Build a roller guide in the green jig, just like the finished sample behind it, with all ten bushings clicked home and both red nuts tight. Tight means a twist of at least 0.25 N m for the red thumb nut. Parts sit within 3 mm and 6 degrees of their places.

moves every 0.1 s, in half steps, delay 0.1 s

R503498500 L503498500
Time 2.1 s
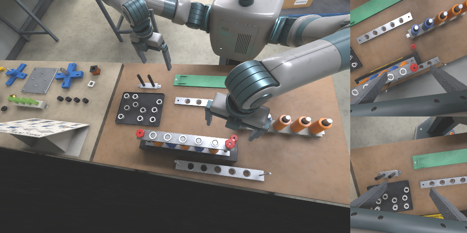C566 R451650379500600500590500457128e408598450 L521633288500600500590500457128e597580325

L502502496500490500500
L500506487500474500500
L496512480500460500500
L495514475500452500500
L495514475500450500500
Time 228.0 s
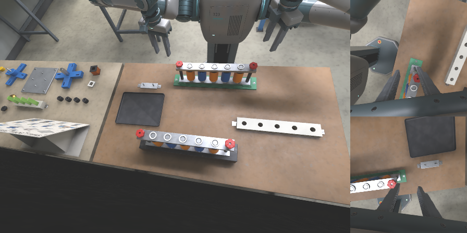C566 R459649396500600500410500544052e395599449 L579649389499600500524500403052e655613366

hold
hold
hold
hold
hold
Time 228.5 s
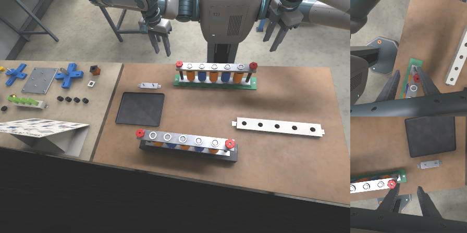C566 R459649396500600500410500543052e395599449 L579650389499600500524500403052e655613366

hold
hold
hold
hold
hold
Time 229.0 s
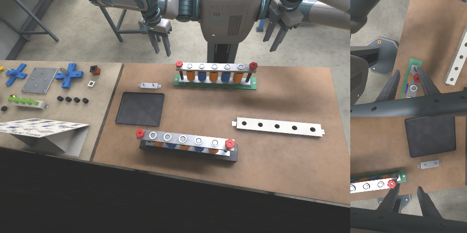C566 R459649396500600500410500543052e395599449 L579650389499600500524500403052e655613366

done
